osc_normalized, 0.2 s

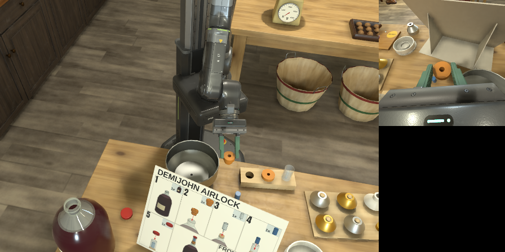R 494 -185 212, 75 -34 -57, -42 -91 0, 39. Base. Camera 1065 -638 1118, -60 31 -73, 43 90 3

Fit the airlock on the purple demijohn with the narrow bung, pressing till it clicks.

[-0.011, -0.243, 0.176, -0.012, -0.006, -0.156, 0.47, 0.000, 0.000, 0.000]
